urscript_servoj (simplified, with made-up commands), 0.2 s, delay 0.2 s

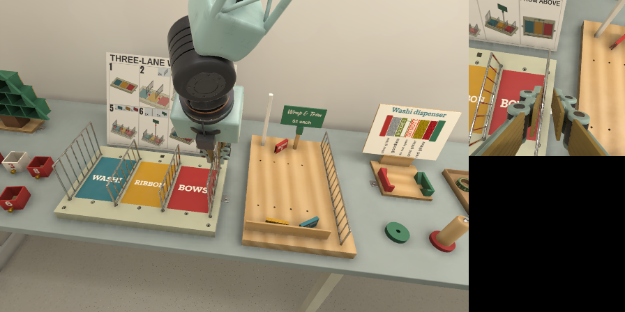R joints -21 36 113 -50 30 108, 788 159 139, 31 -29 -91, -67 -74 0, 18. Torso joints 143. Camera 373 439 603, 57 -46 -68, -59 -80 6
servoj([-0.3731, 0.6265, 1.9649, -0.8769, 0.5165, 1.8780])
rq_move(229)
set_torso([0.143])

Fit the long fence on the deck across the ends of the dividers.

servoj([-0.3358, 0.5339, 1.9958, -0.7765, 0.5379, 1.7347])
rq_move(225)
